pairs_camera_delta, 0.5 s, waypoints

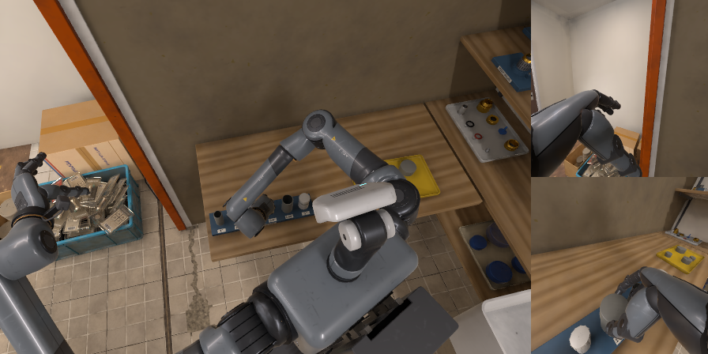R -39 112 1232, -31 24 92, 72 -58 39, 30, tips 16 15 124, 26 77 125, 6 45 63, -14 43 56. L -452 -2 752, 14 -28 95, 81 58 5, 96, tips 17 13 122, 29 -106 123, 6 -107 125, -18 -107 121. Camera 1208, -2 -51 -86

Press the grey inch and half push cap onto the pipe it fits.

R: position x=-1 y=+11 z=+19 grip=-15 thumb thumb_x=+6 thumb_y=+34 thumb_z=-9 index index_x=-3 index_y=-34 index_z=-11 middle middle_x=+0 middle_y=+0 middle_z=+0 ring ring_x=+0 ring_y=+0 ring_z=+0 | L: position x=+0 y=+0 z=+0
